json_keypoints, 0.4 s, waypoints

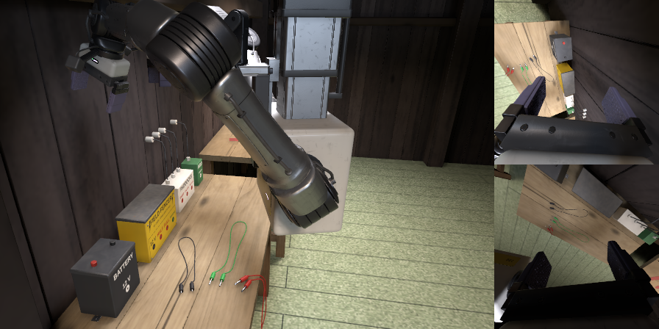R 397 -360 705, 6 4 -100, 44 -90 -1, 94. L 488 31 735, 38 -18 -91, 79 -45 42, 94. Base. Camera 240 834 887, -11 -92 -39, -99 12 0
{"right": {"points": [390.1, -365.7, 824.5, 372.3, -309.3, 705.6, 422.5, -411.6, 704.1]}, "left": {"points": [441.6, 52.1, 844.1, 532.6, 5.2, 759.5, 442.7, 56.0, 711.3]}, "base": [0.0, 0.0, 0.000]}

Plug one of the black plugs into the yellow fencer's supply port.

{"right": {"points": [388.5, -365.7, 823.9, 370.7, -309.2, 705.0, 420.9, -411.5, 703.4]}, "left": {"points": [440.3, 52.1, 843.5, 531.2, 5.3, 758.7, 441.1, 56.1, 710.7]}, "base": [6.6, -2.3, 0.012]}
